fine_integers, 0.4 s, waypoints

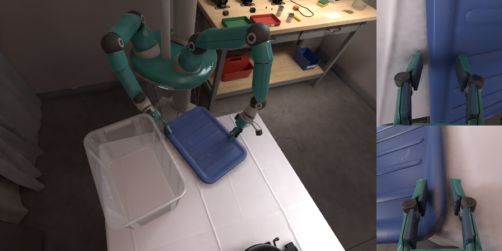R 454 228 31, 29 87 -39, 86 -42 -29, 31. L 298 546 28, 35 -17 -92, 83 -41 39, 45. Camera 932 544 934, -52 -22 -82, -46 89 6
45434,22790,3055,-18929,-9507,-9936,3144,29790,54613,2782,23669,14715,2993,4536

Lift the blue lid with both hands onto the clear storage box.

44977,22794,2455,-19057,-9615,-9810,26,29775,54619,2182,23688,14729,3011,512
